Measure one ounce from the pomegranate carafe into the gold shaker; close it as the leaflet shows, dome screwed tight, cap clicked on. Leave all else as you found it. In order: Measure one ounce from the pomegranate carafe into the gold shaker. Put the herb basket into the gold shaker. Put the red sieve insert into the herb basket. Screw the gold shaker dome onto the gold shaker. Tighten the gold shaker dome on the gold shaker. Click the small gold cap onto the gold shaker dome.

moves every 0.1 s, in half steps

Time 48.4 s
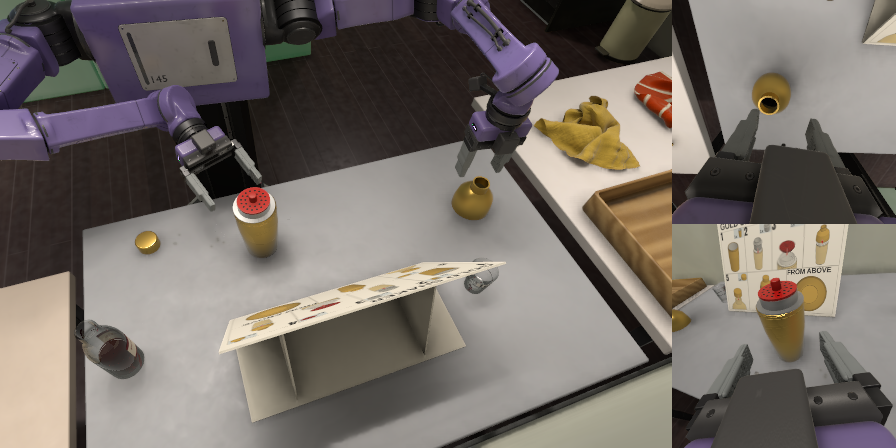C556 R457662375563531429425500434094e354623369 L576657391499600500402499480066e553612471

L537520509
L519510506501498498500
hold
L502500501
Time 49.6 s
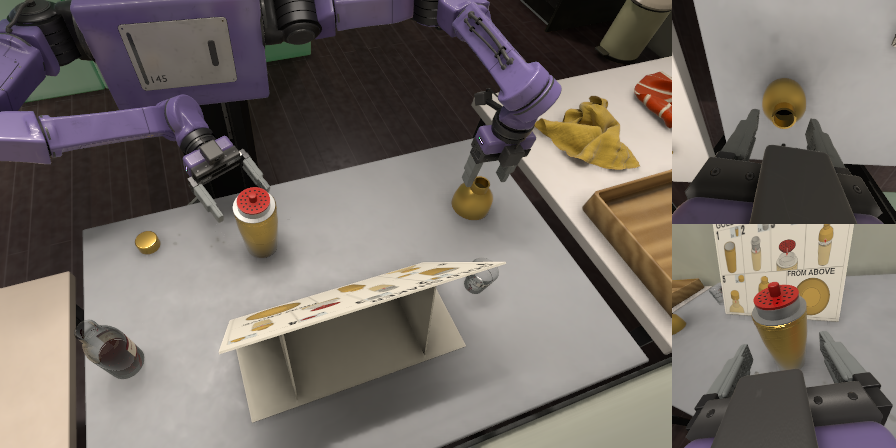C556 R462663368563531428425500434094e357622369 L581667392500600500402500479066e553614471

R541512454 L499536502
R533510460 L499522502
R523508471 L500510500
R516504482
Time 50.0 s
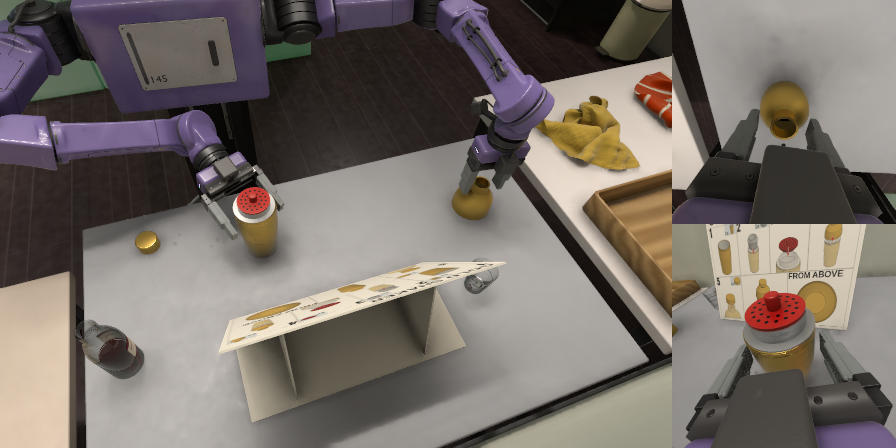C556 R469665361563531429425500434094e361622369 L581672392500600500402500479066e554616471

R507502492
R503500497
hold
L500500500500500500460
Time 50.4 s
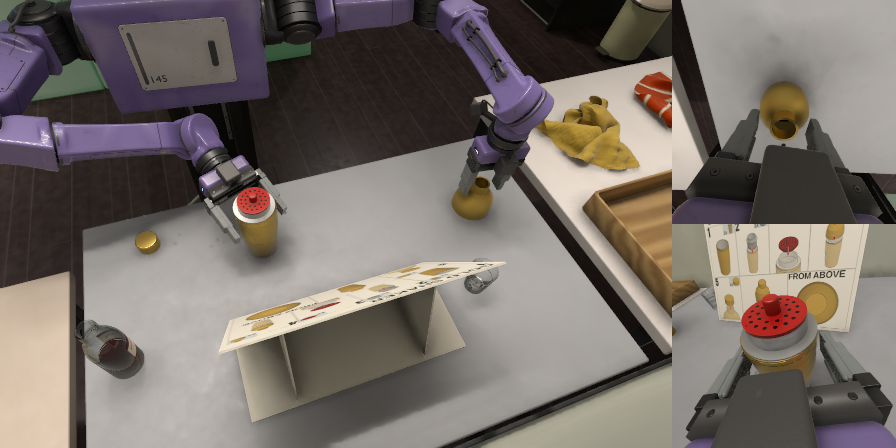C556 R470666359563531429425500434094e361621369 L581672392500600500402500479066e554616471

L500500500500500500460
L500500500500500500460
L500500500500500500464
R500500500500500500460
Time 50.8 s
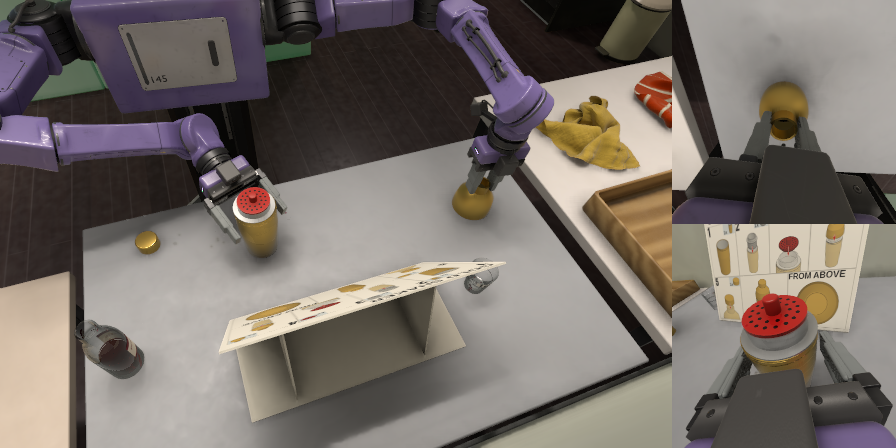C556 R470666360563531429425500434094e361622369 L581672392500600500402500479035e554616471

R500500500500500500460
R500500500500500500460
R500500500500500500490
R500500500500500500490
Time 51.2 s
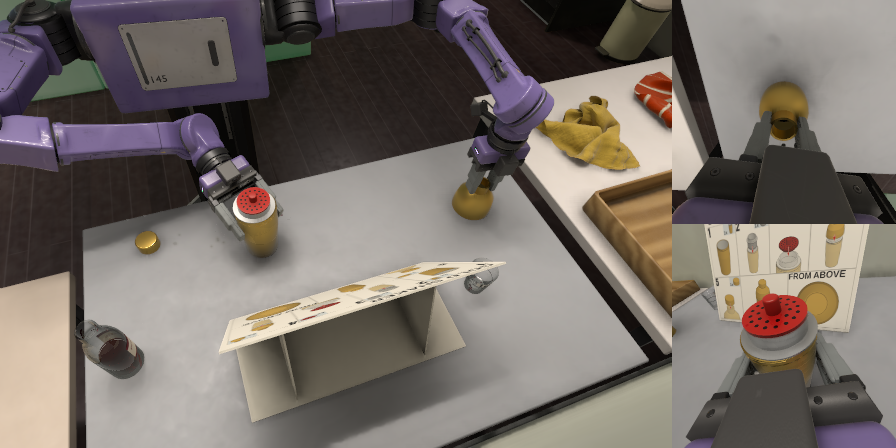C556 R470666360563531429425500434076e361622369 L581672392500600500402500479035e553616471

R500500500500500500490
hold
hold
hold
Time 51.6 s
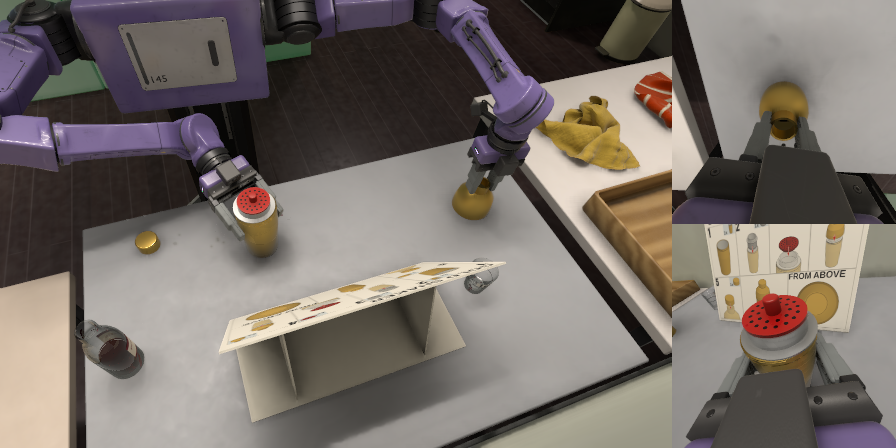C556 R470666360563531429425500434076e361622369 L581672392500600500402500479035e553616471

hold
L498492499
L496484501
L484470497500498500500
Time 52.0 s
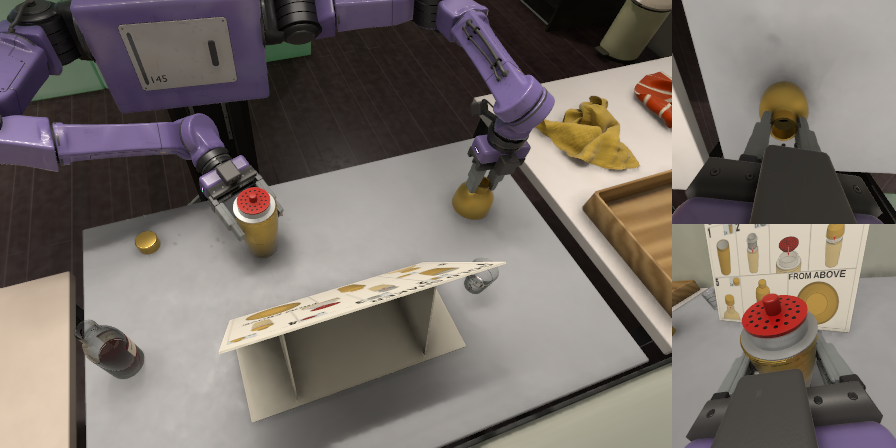C556 R470666360563531429425500434076e361622369 L580671392500600500402500479035e553615471

L469458493500496500500
L440448484500492500500
L413442476500488500500e497484495
L388440470500484500500
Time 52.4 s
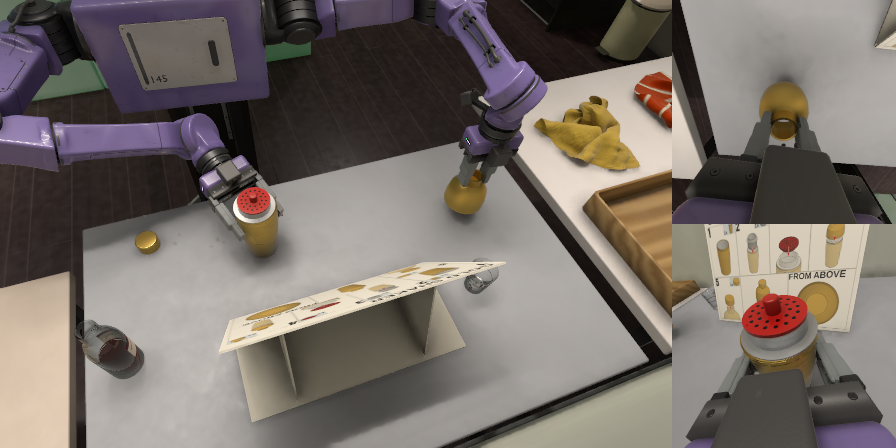C556 R470666360563531429425500434076e361622369 L572663390500600500403500475035e553613471

L374440466500482500500
L367438464500480500500
L365438463500480500500
L365438463499480502500
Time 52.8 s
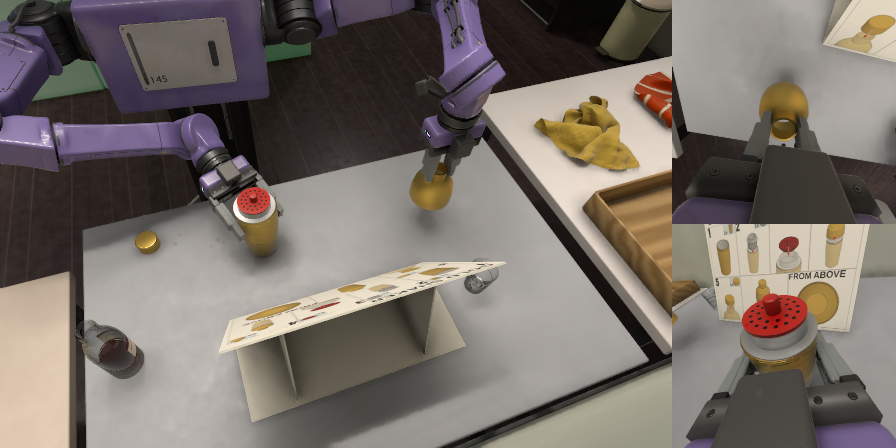C556 R470666360563531429425500434076e362622369 L549652383501600500407501464035e551604467

L365438463499482502500e467422457
L365438463499480502500e460422452
L365436463499480502500e453422448
L365438463499480502500e443420447
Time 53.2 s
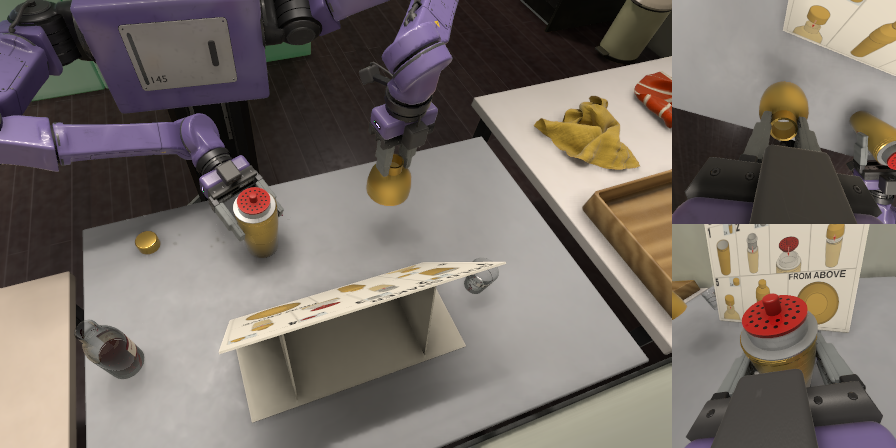C556 R470666360563531429425500434076e362622369 L526641377501600500412501453035e544590459

L365438463499480502500e435422447
L365438463499480502500e427426445
L365438463499480502500e421432445
L365442463499482502500e416440446
